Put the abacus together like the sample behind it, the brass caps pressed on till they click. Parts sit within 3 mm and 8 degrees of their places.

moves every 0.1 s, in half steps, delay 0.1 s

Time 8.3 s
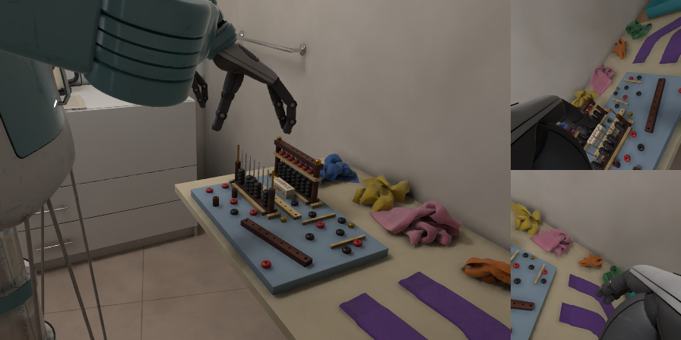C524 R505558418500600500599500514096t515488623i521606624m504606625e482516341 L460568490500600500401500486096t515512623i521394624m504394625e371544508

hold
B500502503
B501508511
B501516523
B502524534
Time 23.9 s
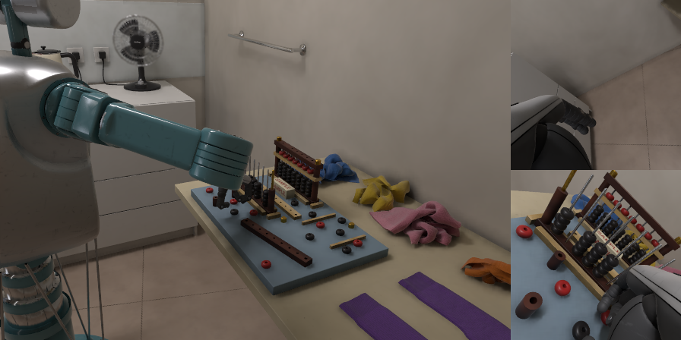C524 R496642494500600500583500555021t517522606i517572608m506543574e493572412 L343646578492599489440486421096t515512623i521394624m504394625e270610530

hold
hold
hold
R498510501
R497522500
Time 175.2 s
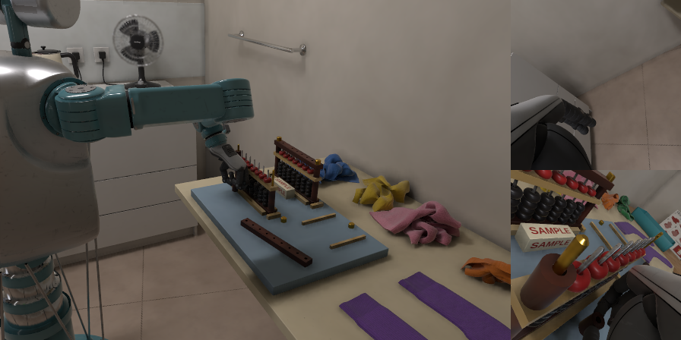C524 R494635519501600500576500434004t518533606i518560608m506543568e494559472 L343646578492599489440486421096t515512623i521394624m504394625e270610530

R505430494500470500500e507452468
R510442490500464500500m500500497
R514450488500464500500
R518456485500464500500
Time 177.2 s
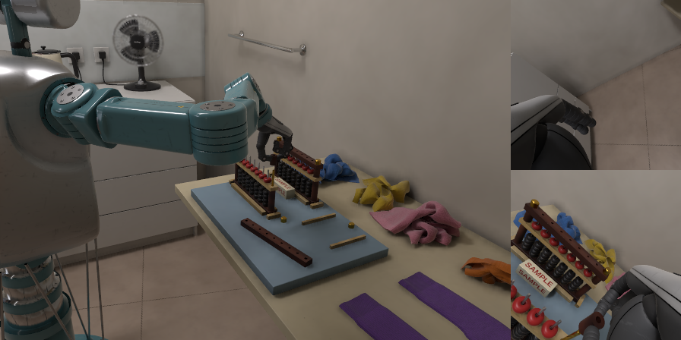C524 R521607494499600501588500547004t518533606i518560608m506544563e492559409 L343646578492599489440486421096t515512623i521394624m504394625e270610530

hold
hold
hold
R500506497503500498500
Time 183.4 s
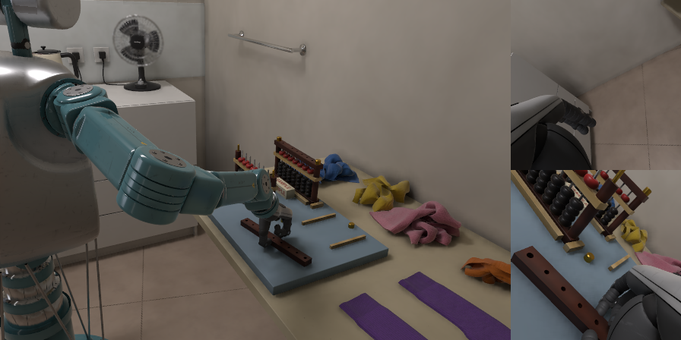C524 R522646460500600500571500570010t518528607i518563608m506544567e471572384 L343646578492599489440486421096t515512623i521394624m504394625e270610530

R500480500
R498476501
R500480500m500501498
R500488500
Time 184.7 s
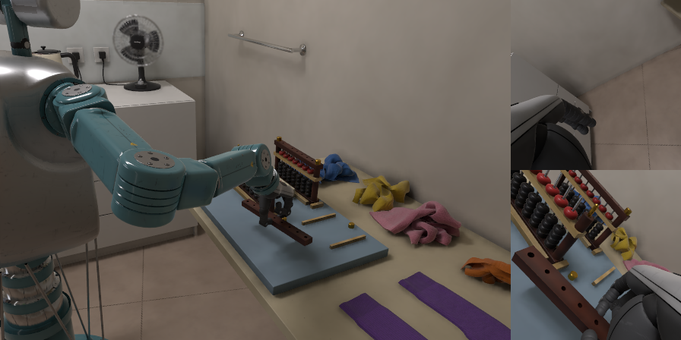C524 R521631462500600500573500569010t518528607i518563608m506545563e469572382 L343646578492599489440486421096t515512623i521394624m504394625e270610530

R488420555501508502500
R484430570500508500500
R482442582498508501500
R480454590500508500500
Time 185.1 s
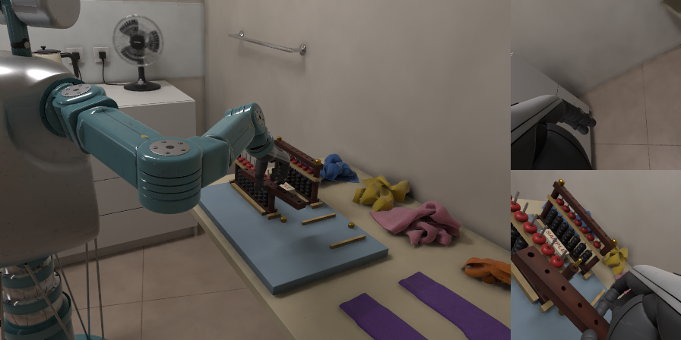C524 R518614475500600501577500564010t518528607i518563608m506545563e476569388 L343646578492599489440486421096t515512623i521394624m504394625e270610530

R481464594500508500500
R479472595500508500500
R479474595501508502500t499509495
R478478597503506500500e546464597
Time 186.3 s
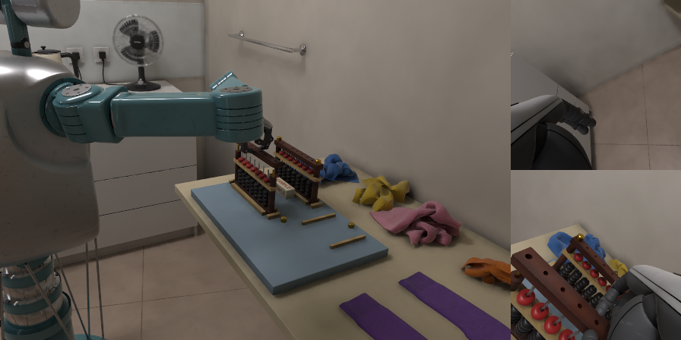C524 R509610517500600501584500555010t517529607i518563608m506545563e499557430 L343646578492599489440486421096t515512623i521394624m504394625e270610530

hold
R500502500501502502500
hold
R498502501500504500500
R498502501500504500500
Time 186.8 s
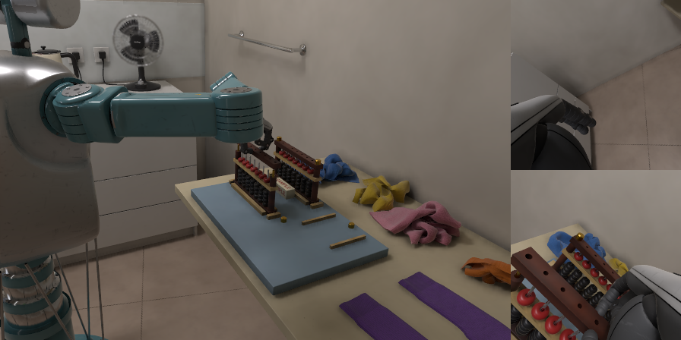C524 R509610517499600502585500553010t517529607i518563608m506545563e499557430 L343646578492599489440486421096t515512623i521394624m504394625e270610530

hold
hold
hold
R500506500
R500512500
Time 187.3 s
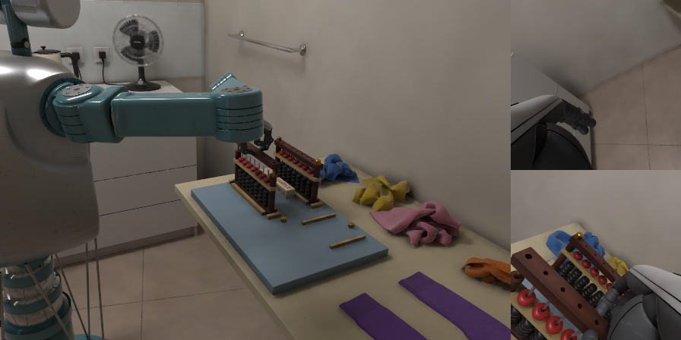C524 R509611517499600502585500552010t517529607i518563608m506545563e499557430 L343646578492599489440486421096t515512623i521394624m504394625e270610530

R500516500
R500514500
hold
hold
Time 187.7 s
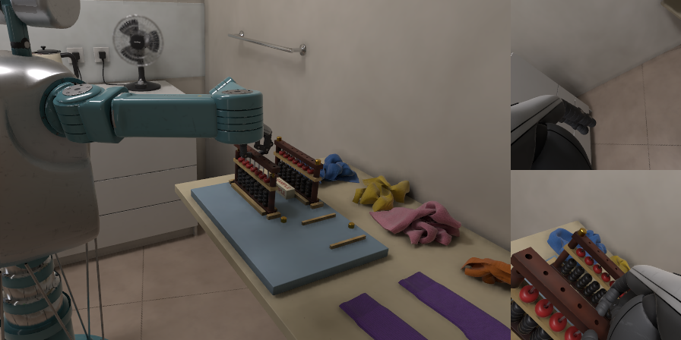C524 R509614517499600502585500552010t517529607i518563608m506545563e499558431 L343646578492599489440486421096t515512623i521394624m504394625e270610530

R500500500
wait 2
R500504500
R500510500
R500516500
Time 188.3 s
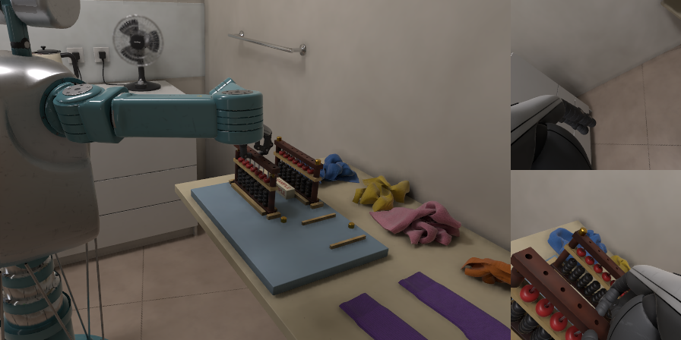C524 R509614517499600502585500552010t517529607i518563608m506545563e499558431 L343646578492599489440486421096t515512623i521394624m504394625e270610530

R500516500
R500512500
hold
hold
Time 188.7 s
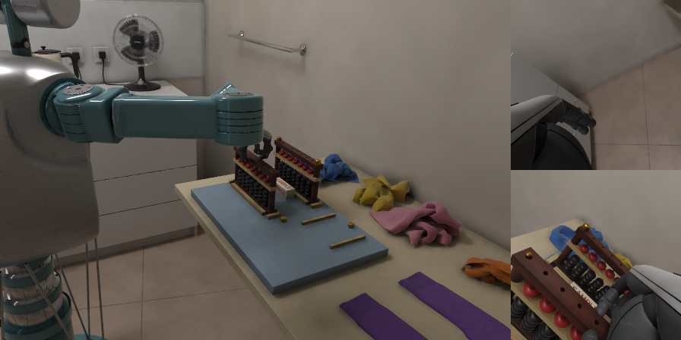C524 R509617517499600502585500552010t517529607i518563608m506545563e499559431 L343646578492599489440486421096t515512623i521394624m504394625e270610530

hold
R500498500t500505498i501494498
R500496500t501500500i500499500
Rt500499500i500501500
Rt500498500i500502500
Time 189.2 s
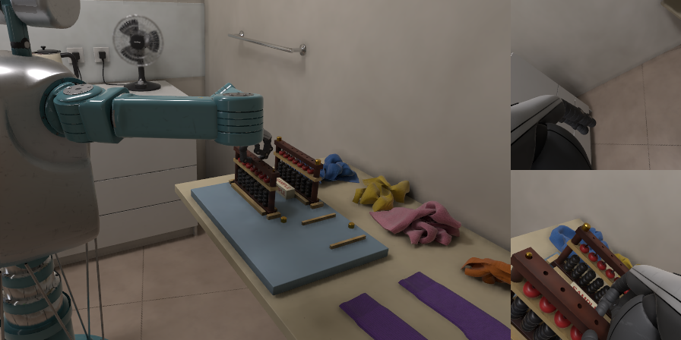C524 R509617517499600502585500552011t518528607i517564609m506545563e499559431 L343646578492599489440486421096t515512623i521394624m504394625e270610530

R500496500t499497500i500502499
R500492497t499496501i499503500
R506486491t499496500i499503500
R514480478t500499499i500503499m500499505
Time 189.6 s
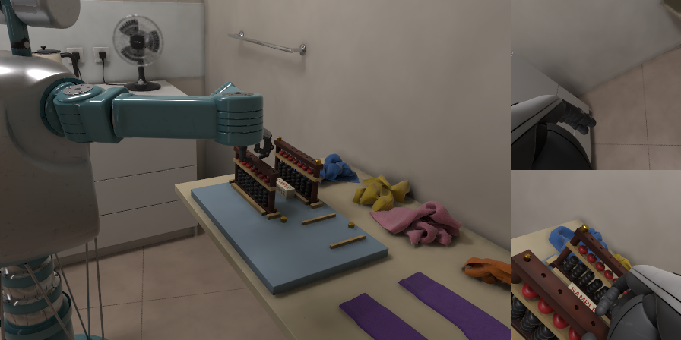C524 R509616517499600502585500553016t517525608i517566609m506545563e499559431 L343646578492599489440486421096t515512623i521394624m504394625e270610530

R529470455500502500500t500501499i500502499m500498507
R543464436m500499509
R551460423500502500500
R554468417m500501504
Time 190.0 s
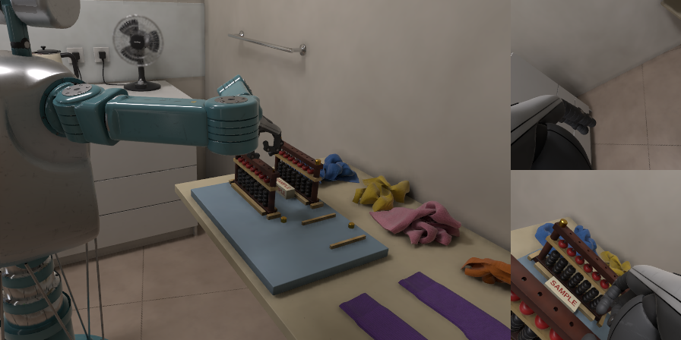C524 R516609506499600502586500552016t517525607i517569608m506543571e497559421 L343646578492599489440486421096t515512623i521394624m504394625e270610530

R552500421499502498500
R548538429497504500500m500500502
R536572447m500500501
R525594465499502498500
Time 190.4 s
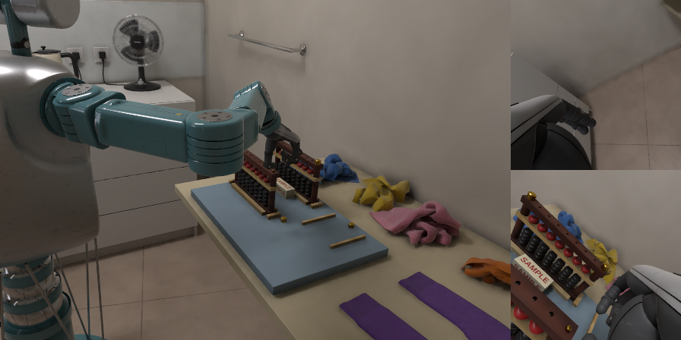C524 R526612491499600501587500550016t517525607i517569608m506543574e491562407 L343646578492599489440486421096t515512623i521394624m504394625e270610530

R513602481499502498500
R506600488
R504588495500502500500
R502572496
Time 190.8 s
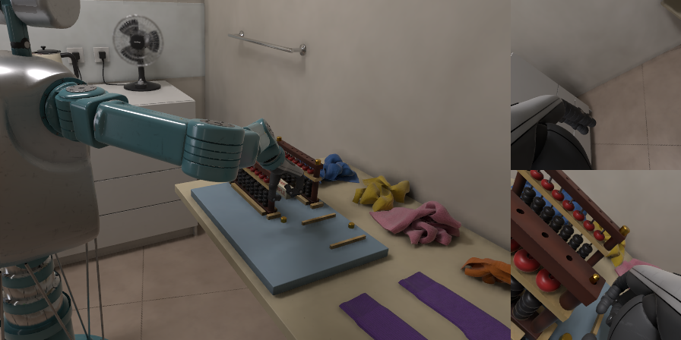C524 R529633487500600500587500549016t517525607i517569608m506543574e490565405 L343646578492599489440486421096t515512623i521394624m504394625e270610530

R500550500
R500534500
R500516500
hold
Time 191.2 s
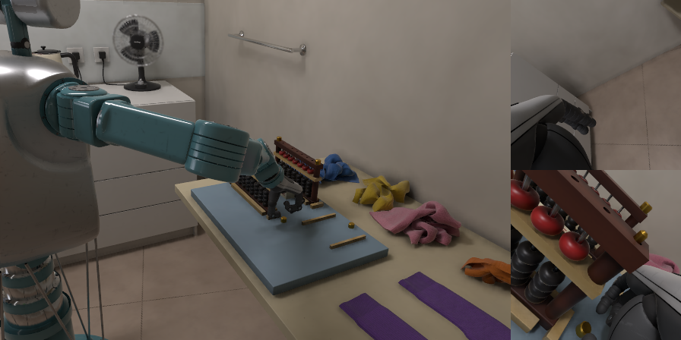C524 R529643486500600500587500549016t517525607i517569608m506543574e491567408 L343646578492599489440486421096t515512623i521394624m504394625e270610530

hold
R500510500t500503500i500497500
R498520501t501505499i501495500
R498522501
R500518500i501495500
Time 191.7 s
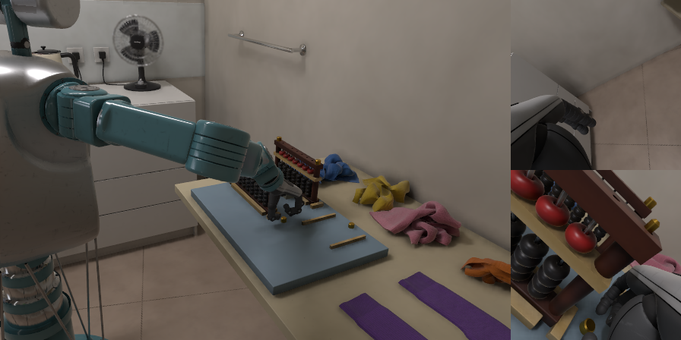C524 R529645486500600500587500549013t517527607i517567608m506543574e492567409 L343646578492599489440486421096t515512623i521394624m504394625e270610530

R500512500t500502500i500495500
Ri500495500
Rt500502500i500495500
Rt500503500i501496500
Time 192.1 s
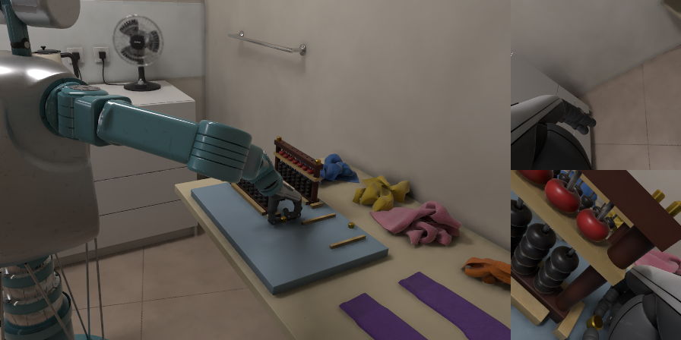C524 R529648486500600500587500549007t518530606i518561608m506543574e492568410 L343646578492599489440486421096t515512623i521394624m504394625e270610530

Rt500499500i500499500
Rt500501499i500498498m500500499
Rt501504498i501496497m500500497
R500498500t501506497i501495497
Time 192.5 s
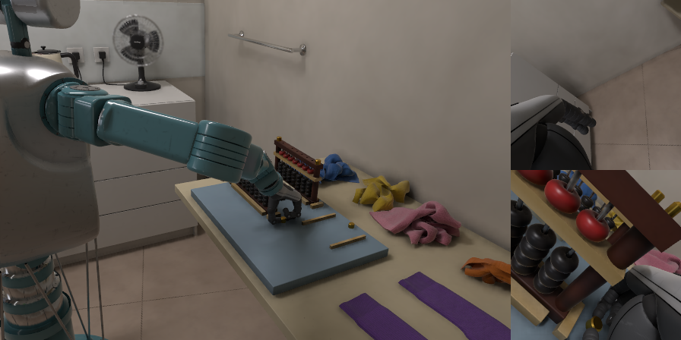C524 R529647486500600501587500549006t517530606i518559608m506543574e492568410 L343646578492599489440486421096t515512623i521394624m504394625e270610530

R500484500m500500497
R500464500t500505498i501494498m500500497
R500436500500502500500m500500497
R498412501m500500497
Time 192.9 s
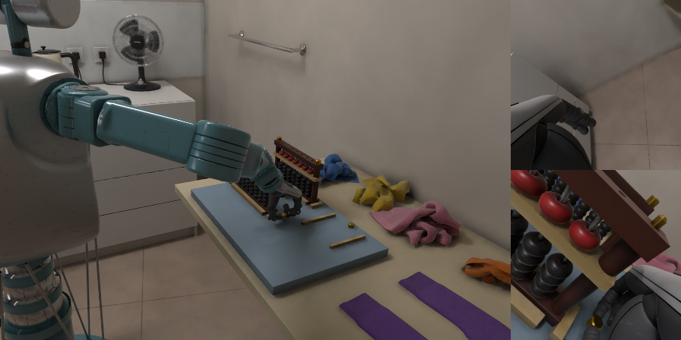C524 R529644486500600501587500549003t518533606i518559608m506544570e492567408 L343646578492599489440486421096t515512623i521394624m504394625e270610530

R497398502
R495394506m500500497
R490396510
R484404516
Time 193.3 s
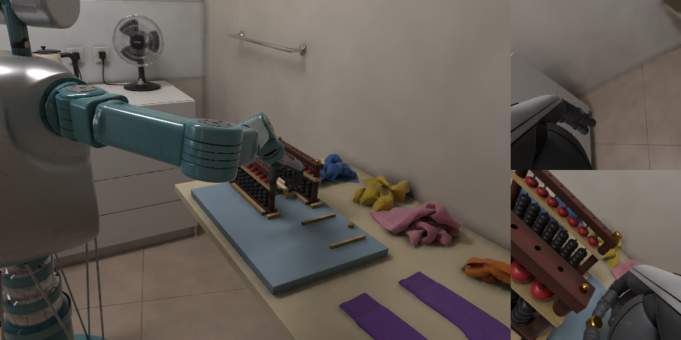C524 R528621487500600501588500548003t518533606i519559608m506544566e489564404 L343646578492599489440486421096t515512623i521394624m504394625e270610530

R474434526m500500497
R465466534
R470490531
R484502519m500501499
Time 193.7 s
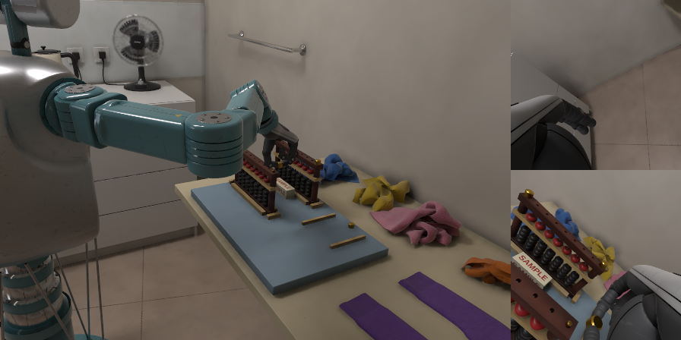C524 R522609493500600501588500548003t518533606i519559608m506544563e492563408 L343646578492599489440486421096t515512623i521394624m504394625e270610530

R493506507
hold
hold
hold
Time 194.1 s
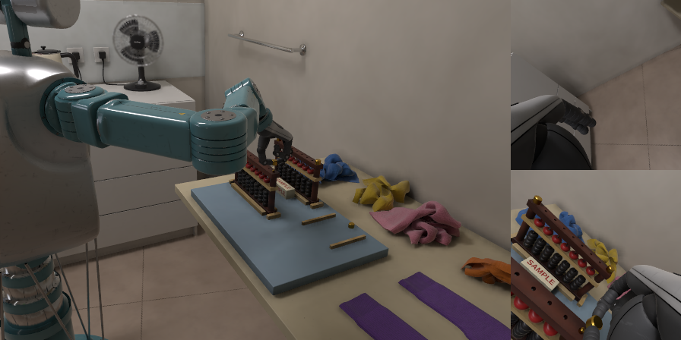C524 R521609494500600500588500548004t518533606i519559608m506545563e492563409 L343646578492599489440486421096t515512623i521394624m504394625e270610530

R500506500500498497500
R500514500502498496500
R499518498504500495500
R502518499
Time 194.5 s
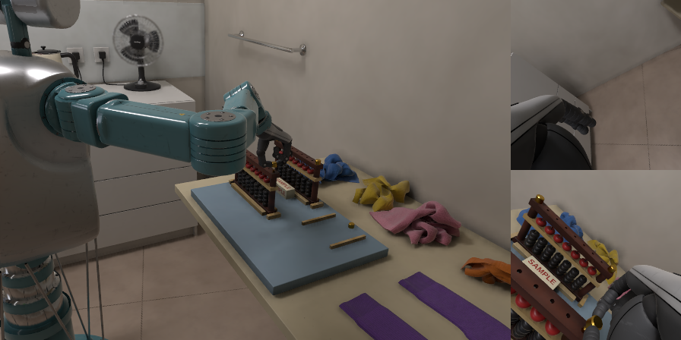C524 R521611495502600501587498549004t518533606i519559608m506545563e492563409 L343646578492599489440486421096t515512623i521394624m504394625e270610530

R500516500503500498500
R500514500502500499500
hold
hold
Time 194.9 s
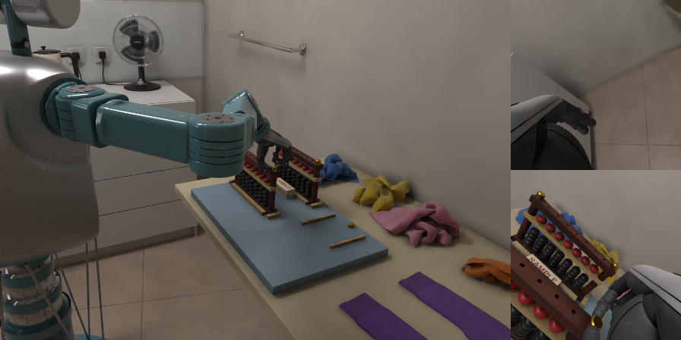C524 R521614494503600503587495548004t518533606i519559608m506545563e491564408 L343646578492599489440486421096t515512623i521394624m504394625e270610530

hold
Rt500502499i500497499
R500498500t499500500i500499500
Rt500499500i500501500
R500498500t500498500i500502499
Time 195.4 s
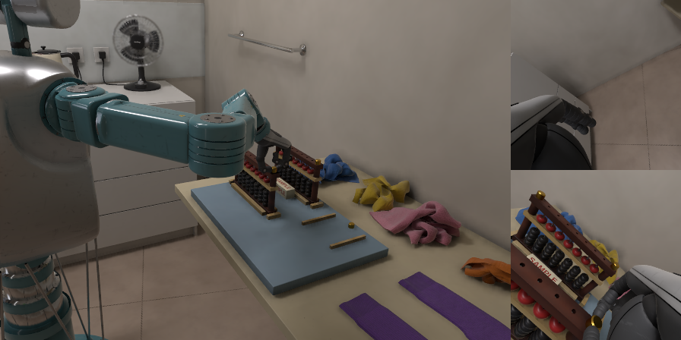C524 R521614494503600503587496548004t518533607i518560609m506545563e491564408 L343646578492599489440486421096t515512623i521394624m504394625e270610530

R500496500t500497501i500502499
R500492500t500497500i500503500
R499482498498500504500t499494501i499507500m500499504
R496476498495500506500t500496500i499506500m500498507
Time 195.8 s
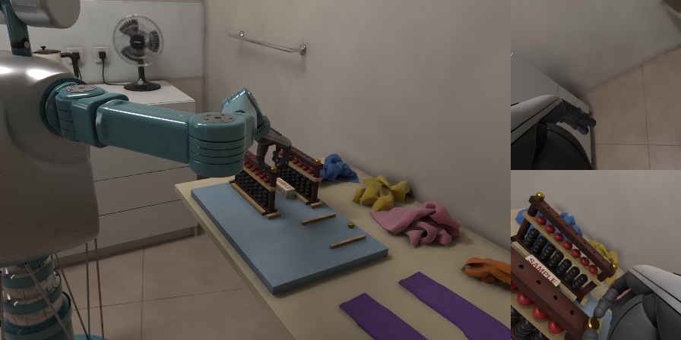C524 R521613494503600503587496548009t518529607i518562608m506545563e491564408 L343646578492599489440486421096t515512623i521394624m504394625e270610530

R484480492495500506500t500498499m500498508
R476492483t500500499m500500506
R480504485m500501505
R491512494
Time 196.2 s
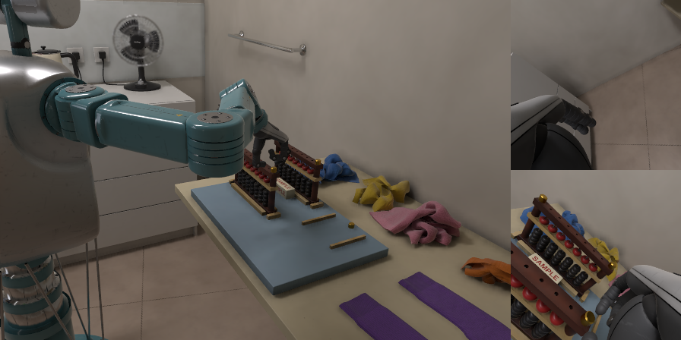C524 R517610492500600500588500548014t517526606i517568608m506543572e490563406 L343646578492599489440486421096t515512623i521394624m504394625e270610530

R499514498
R502514499
R500514500
R500520500
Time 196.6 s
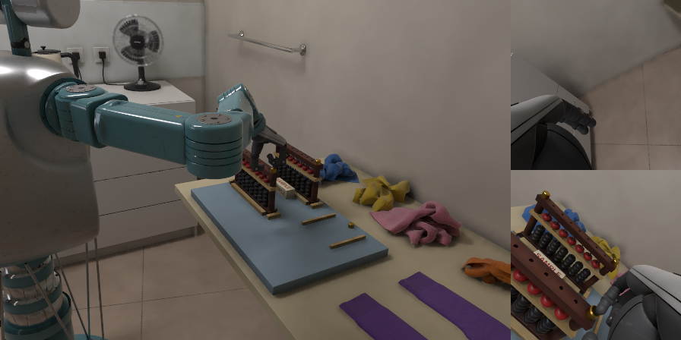C524 R517612492500600500588500548014t517526606i517567607m506544574e490563406 L343646578492599489440486421096t515512623i521394624m504394625e270610530

R500526500
R499530498
R496534498i499502504
R496538498i499503505
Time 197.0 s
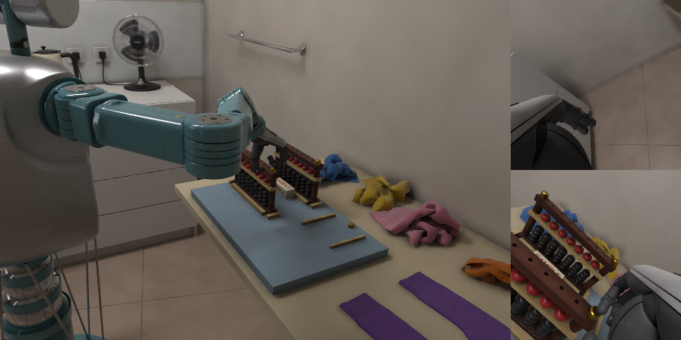C524 R518613492502600502588497548013t517526606i518566604m506544574e490563406 L343646578492599489440486421096t515512623i521394624m504394625e270610530

hold
R495536496i498504507
Ri498505508
hold
Ri498506509
Ri498507509
